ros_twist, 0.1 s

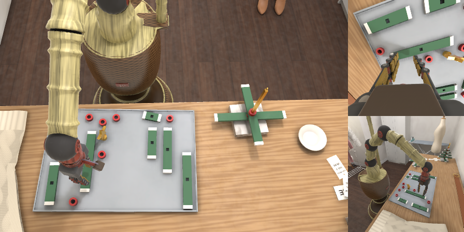R 682 -80 72, -1 -3 -100, -96 26 0, 46. Base. Camera 955 174 1080, -43 5 -90, 3 100 4

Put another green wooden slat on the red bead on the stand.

twist: {linear: {x: 0.003, y: -0.008, z: -0.003}, angular: {x: 0.01, y: 0.01, z: -1.25}}
gripper: {position: 0.046}
cmd_vel: {linear: {x: 0.000, y: 0.000}, angular: {z: 0.00}}
